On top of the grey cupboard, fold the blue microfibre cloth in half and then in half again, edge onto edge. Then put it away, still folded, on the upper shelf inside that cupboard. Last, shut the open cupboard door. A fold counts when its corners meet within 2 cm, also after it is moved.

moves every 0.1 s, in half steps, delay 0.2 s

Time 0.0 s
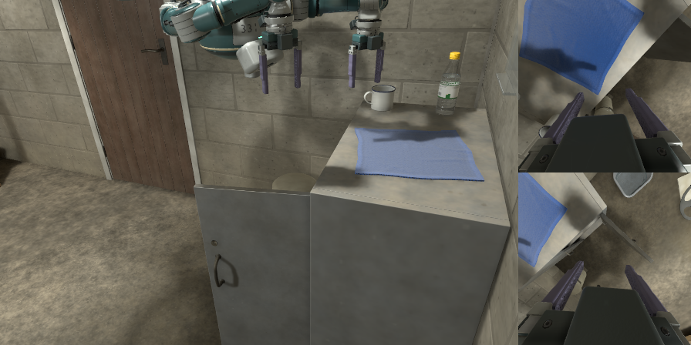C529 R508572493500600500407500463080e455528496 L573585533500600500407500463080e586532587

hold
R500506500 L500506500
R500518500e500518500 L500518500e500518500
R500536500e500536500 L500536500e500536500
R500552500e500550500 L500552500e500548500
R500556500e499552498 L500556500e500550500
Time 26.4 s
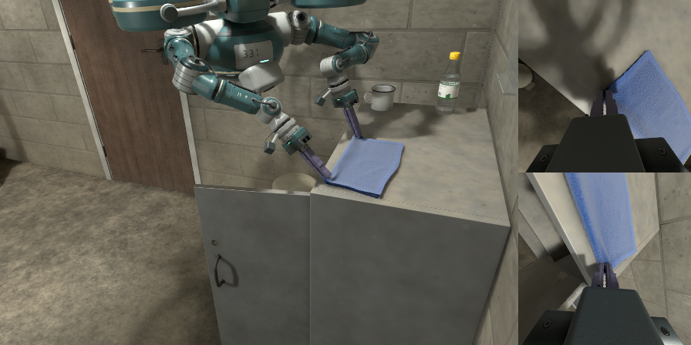C529 R536627470562570465540434437004e450560495 L570627534535593487543472414004e584566585

hold
R500500500498498501518 L500500500500500500518
hold
hold
hold
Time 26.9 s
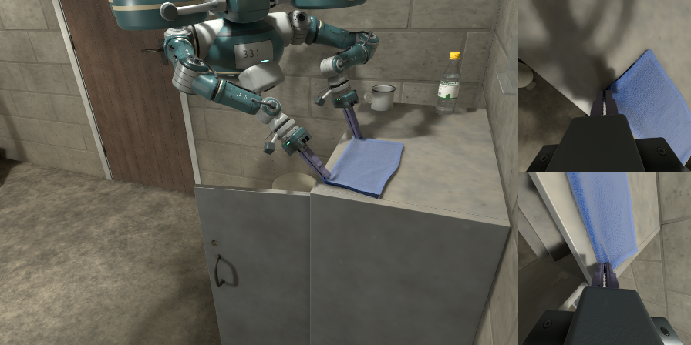C529 R536627470562570465541433437004e449560495 L570627534535593487543472414004e584566585

hold
hold
hold
hold
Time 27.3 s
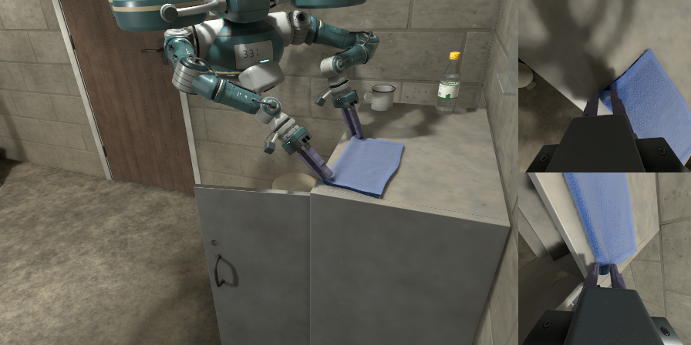C529 R536627470562570465541433438021e449559495 L570627534535593487543472414022e584566585

R499494503 L498492501
R499478503 L498476501
R504460509504502499504e499462496 L503460498501504502503
R513450523509506496500 L508450494502508503500
R526458545518508495505 L516456489505516504504
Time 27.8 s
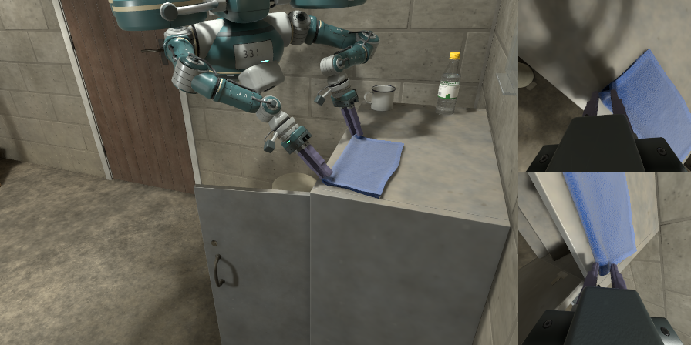C529 R536625470562570465541433438022e449558494 L570626534535593487543472414022e584566585

R537476564526512492500 L522476482508526504500
R545492576529516490500 L527494476511532505500
R548500584533516487500 L529502475511534505500
R549502585533516487500 L530502477509534506503
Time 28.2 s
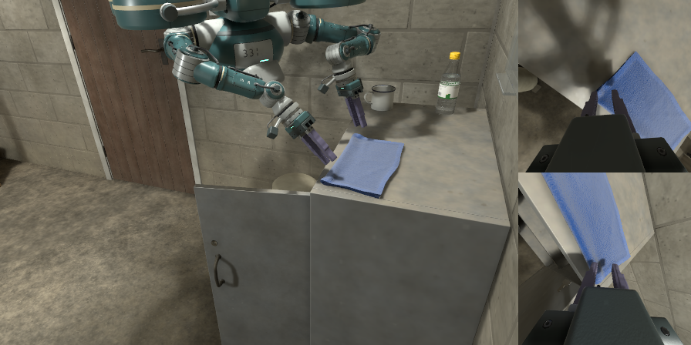C529 R540618477563572469535439429027e451553495 L573618532531594487535476410026e585561586

R548502584534516489500 L530502477510536508500
R548502584534516489504 L530502477510536508500
R548500584533516487500 L529502475510536508500
R547500582531516488505e537526525 L529502475509534506500
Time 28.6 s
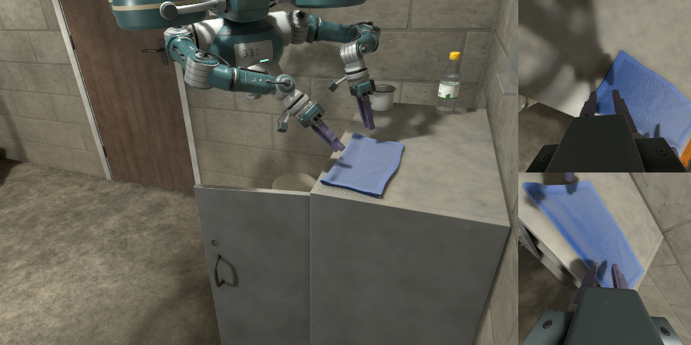C529 R549618493565573478522454414027e458558498 L578618528524596487514483402029e585560587

R547500582532518490500e538526530 L530502477511534505500
R549500581534516489506e537528533 L528502478511536505503
R549500581533516487500e535532537 L528502478509536506500
R546504577531516488500 L528502478509536506504
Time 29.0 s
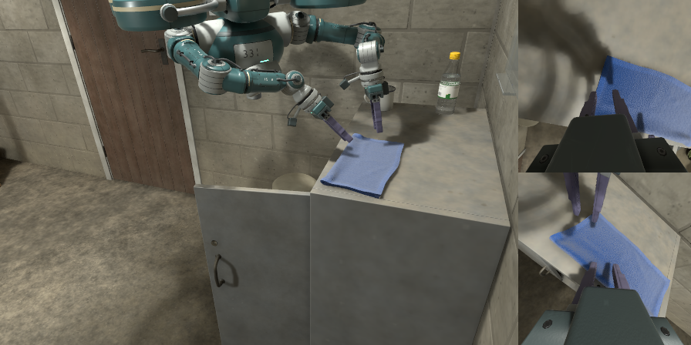C529 R558618510568572486509473404032e465564503 L584619523516598489492491401029e585560584

R543510572528514488500 L531502478511534505500
R533518558522510492500 L528506478511534505500
R519526535514506495500 L525514480509530506500
R509522516e507508514 L520522486508524504500
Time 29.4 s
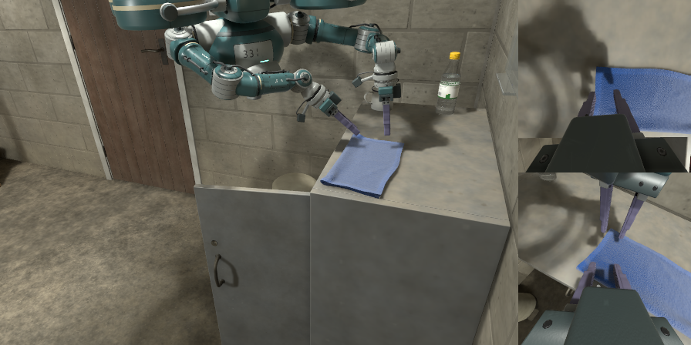C529 R567619525573568493497493400033e472570510 L590619519510599493469496405033e584561578

R503514505e503500505 L513526491504514502500
R500504500e502496499 L507522495
Re499498498 L502514499499502498500
hold
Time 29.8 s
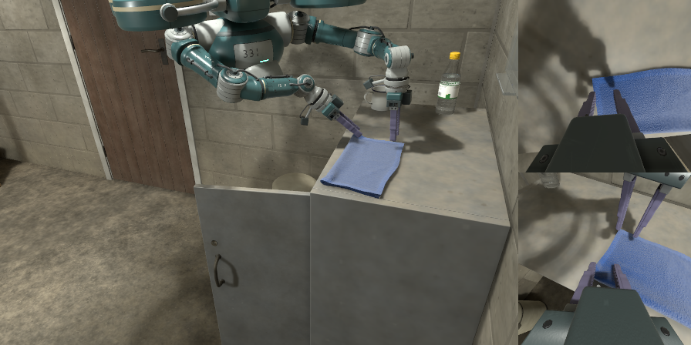C529 R570623530574567495494499400033e474573514 L594623516506600497454500411033e583562573

hold
L501500502
R500502500 L501502502
R496512501 L502510499
R493522500502500499500 L503520498501498502500
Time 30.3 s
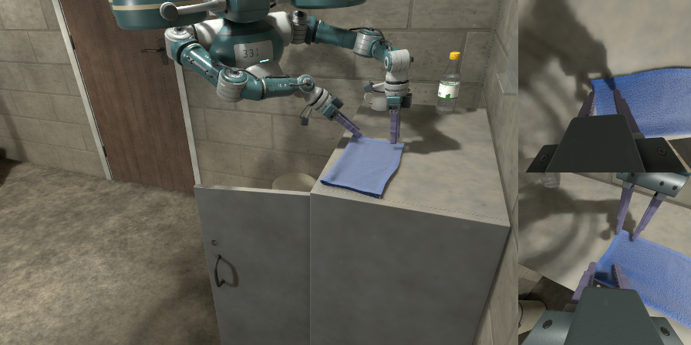C529 R570623529574567495494499400033e474573514 L594624516506600497453500412033e582562573

R492530498 L502528499
R493530497 L502528499500498500500
R497522499 L500522500
R497516499 L500514500
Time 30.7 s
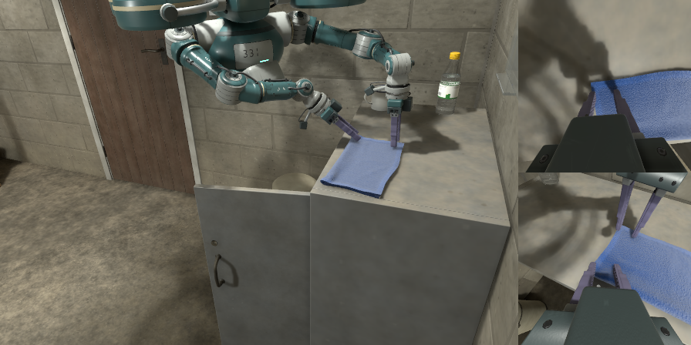C529 R569626529574567496494500400033e473575515 L594628515505600497454500411033e582564572

hold
R496510501
hold
hold
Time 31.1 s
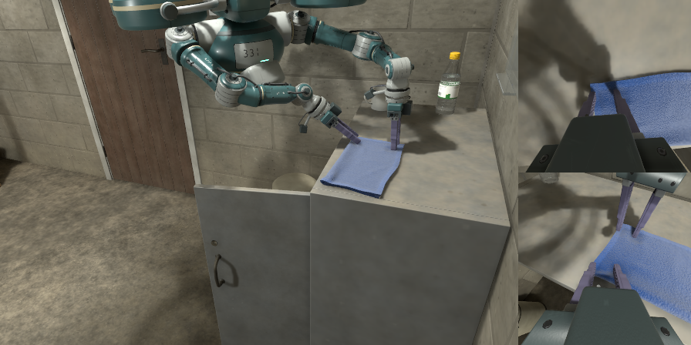C529 R569628529575566496495500400033e472577515 L595630515506600497454500411033e582565572

L499506503
R494508499499500503490 L499506503502500499490
R494508499499500503490 L498506501502500499490
R496508501499500503490 L498506501500500500490
R496508501499500503490
R496508501501500502490 L499508503500500500490
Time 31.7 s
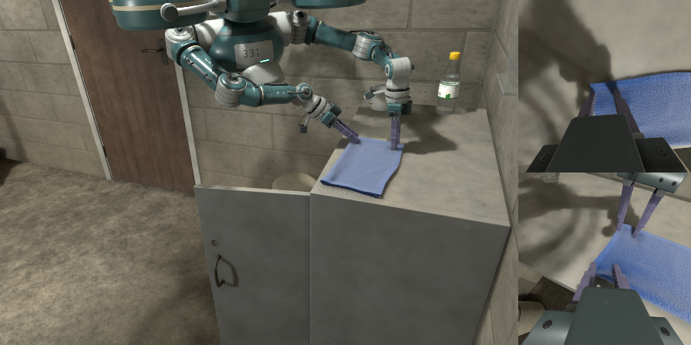C529 R569628529575566496495500400026e472577515 L595630515506600497454500411029e582565571

R496508501501502502490 L499508503502498499490
R493508500499502503493 L499506503502498499490
R494508502501500504494 L499506503502500499490
L499508503500500500490
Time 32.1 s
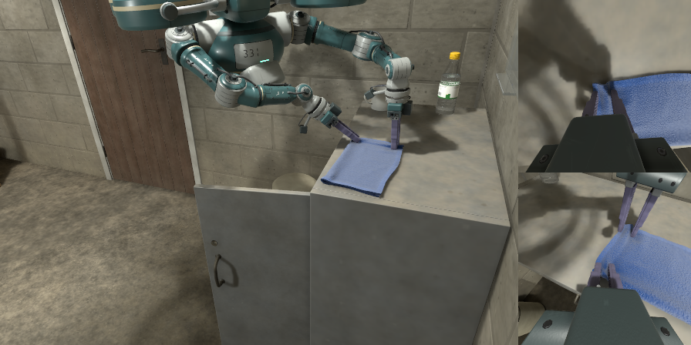C529 R569628529575565496494500400009e472577515 L595630515506600497455500411023e582565572

L499508503500500500493
R494510502 L499508503500500500493
L499508503502500499493
L499506503502500499495
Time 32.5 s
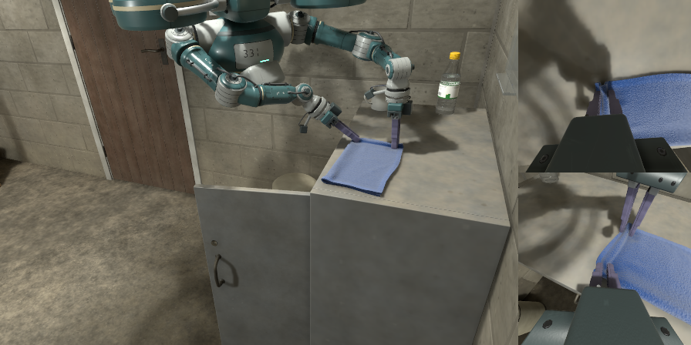C529 R569628529575566496495500400008e472577515 L595630515505600497455500411012e582565572

L499508503502500499495
L501508504500500500495
hold
hold
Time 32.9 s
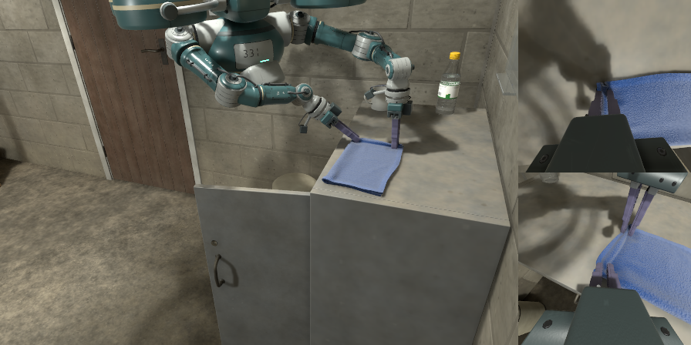C529 R569628529575566496495500400008e472577515 L595630515505600497454500411009e581565571

hold
R494508502
hold
R494510502
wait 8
L501510504
R494508502 L501508504
hold
R494510502
hold
hold
hold
hold
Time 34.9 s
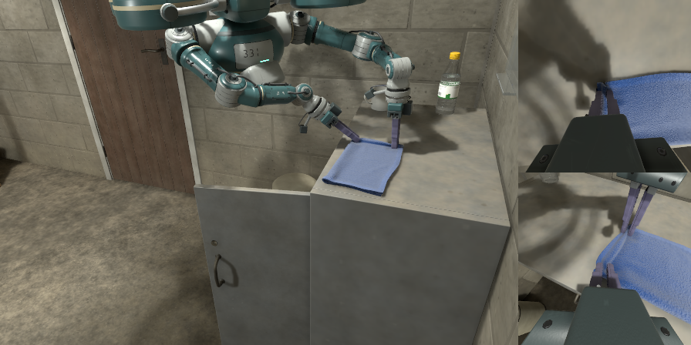C529 R569628529575566496495500400008e472577515 L595630515505600497454499411008e582565572

hold
hold
hold
L501510504
hold
L501508504
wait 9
R492494496499502503500 L497494499499500498500
R489478491501504504500 L494478492496500498500
R485452479501508504500 L490450478493500497500
R483430468501510504500 L488428465491500497500
R477420453501514502500 L480418450489500498500
R471426444501516502500 L475424442488502496500
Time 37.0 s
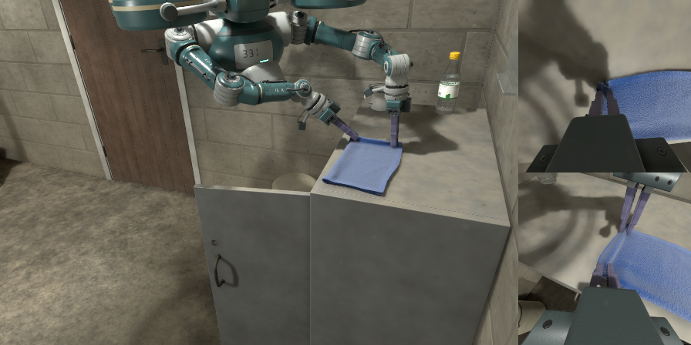C529 R568624527574567494492500400007e471575513 L593626513506600495454498411008e582564571

R467434435501518502500 L468430432485502496500
R466442429501520502500e471462464 L467438428485502496500
R461458422502524499500 L464454420483502497500
R459474416502526499500 L461470412481502496500
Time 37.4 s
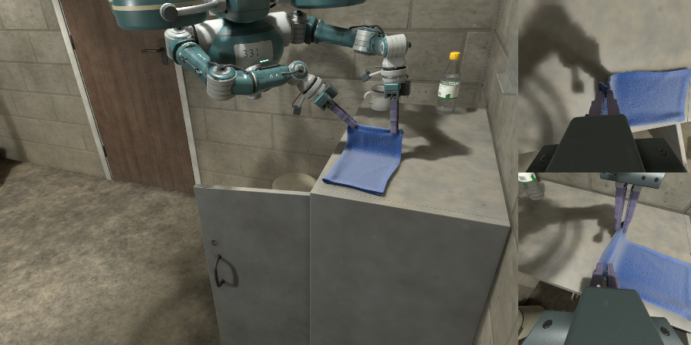C529 R563610517572568487482501402007e467568506 L588611503508599487453492412008e581559566

R457496413502526499500 L457492410481502496500
R458514415503524501500 L459510412481504496500
R459532419503524501500 L461530415480504499500
R462544424501522502500 L464540423481504501500
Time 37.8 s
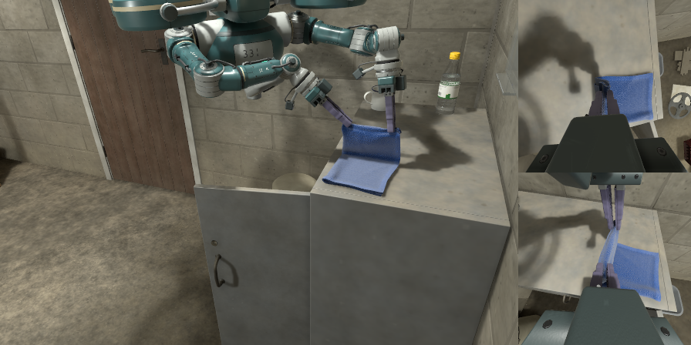C529 R555604501570567477467502406007e460564500 L581605487509597477452484414008e576558556

R469542441500518500500 L472538439486502500500
R478532457500514500500 L480528458490502500500
R490518478 L491514477
L499504491497500499500
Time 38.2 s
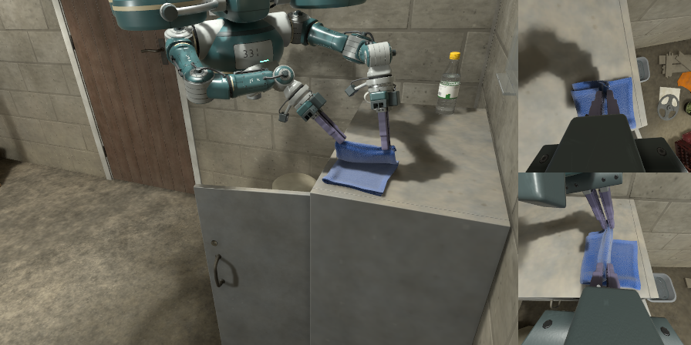C529 R548610487566568468454503411007e454568498 L574611473508594466450475417008e569562548

R499504498 L501500497
hold
hold
hold
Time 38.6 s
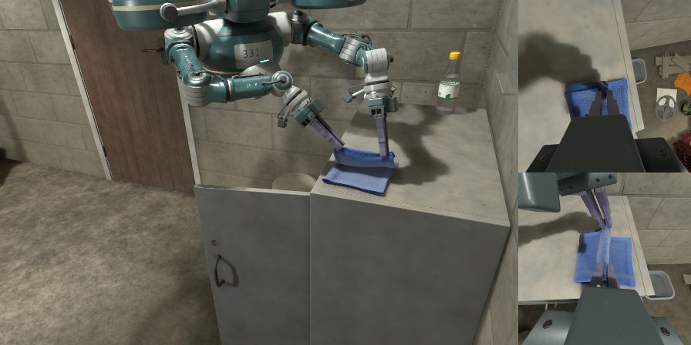C529 R547612484565568466451503413007e453569498 L572613470508593464450473418008e567562547

hold
hold
R498500501
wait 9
L502502499
R498506497500502500500 L499506496497500499500
R494512492500504500500 L498512490496500501500
R491524484500506500500 L495524482494500502500
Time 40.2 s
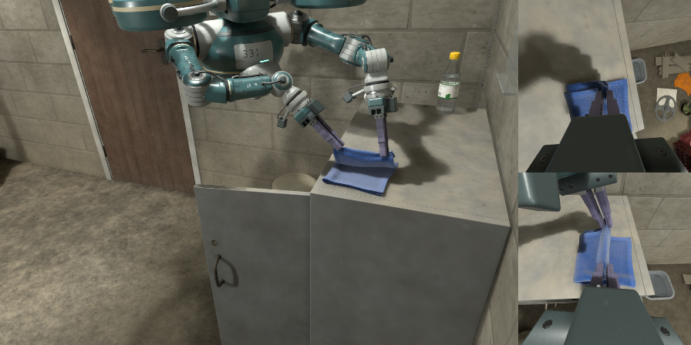C529 R547612484565568466451503413007e453569498 L572613470508593464450473418008e567562547

R489532476500508500500 L492532474492502503500
R486540473502510499500 L490538471491502501500
R485538474502510499500e495514503 L490536471491502501500
R487532477500508500500 L491530477491502501500
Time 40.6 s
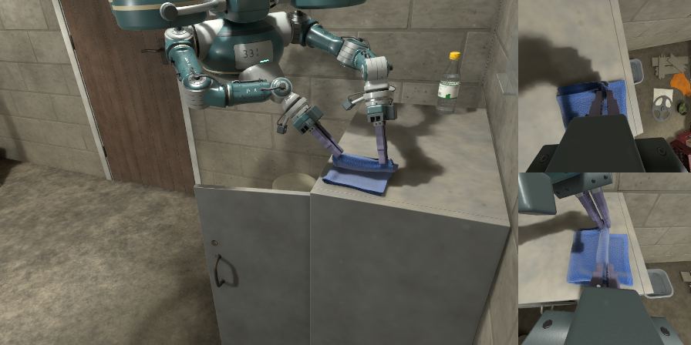C529 R546617480564567463447503415007e452571499 L571618466506592461450469419008e566564546

R491520484500506500509 L495520482493500500510
R495512493 L499510491496500501508
hold
hold
